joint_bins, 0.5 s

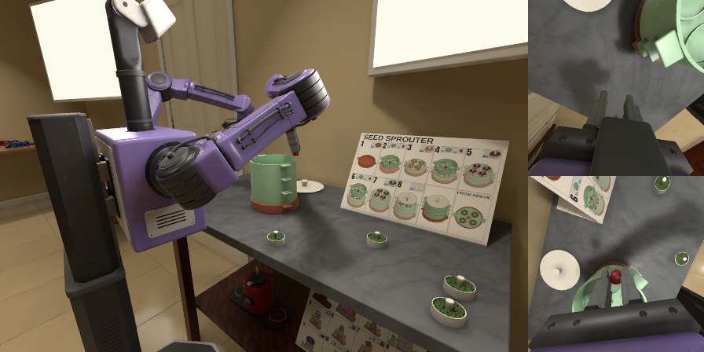R joints 122 19 78 84 -32 -123 -25, 526 -74 234, 16 -21 -96, -79 -62 1, 21. L joints 148 30 32 98 -18 -85 0, 509 214 172, 0 0 -100, -85 -53 0, 32. Torso joints 645. Base. Camera -106 -715 396, 58 76 -28, 79 -61 -4

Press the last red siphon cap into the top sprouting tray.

117 93 130 119 120 142 146 0 128 128 128 128 128 128 128 87 128 128 128 128
